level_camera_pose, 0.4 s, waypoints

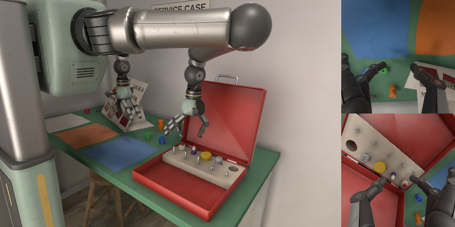R 90 336 770, 0 100 0, -100 0 -8, 52, tips 0 -36 145, 23 103 129, 0 34 147, -23 103 129. L -222 340 1000, 0 100 0, -69 0 72, 54, tips 0 36 145, 23 -102 129, 0 -35 146, -23 -102 129. Base. Camera 481, 1 31 95, 100 -2 0
R522584443500600500400500492052t500500500i500500500m500500500r500500500 L444585500500600500431500572054t500500500i500500500m500500500r500500500 B500500500

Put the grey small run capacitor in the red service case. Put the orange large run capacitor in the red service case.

R522584443500600500400500492055t500498500m500502500 L424585515500600500427500568055t500501500m500499500r500501501
